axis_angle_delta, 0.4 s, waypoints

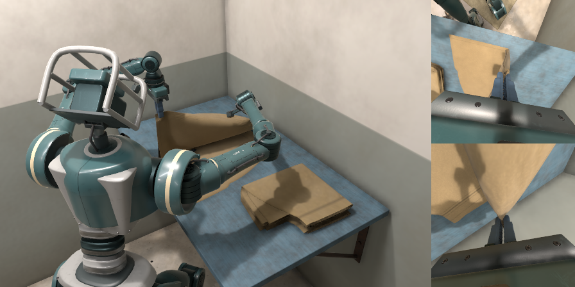R 712 -266 118, 65 -3 -76, 58 66 47, 5. L 429 38 255, -1 -1 -100, 67 74 -1, 3. Base. Camera -638 -584 917, 78 29 -56, 32 -95 -5

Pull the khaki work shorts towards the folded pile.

right position: 3.1 6.8 0.2; rotation: 0.02 -0.02 1.00 4.1; gripper: 0.7
left position: 0.9 4.6 0.1; rotation: 0.06 -0.08 0.99 4.3; gripper: 0.0
base: -1.4 -1.3 -3.8
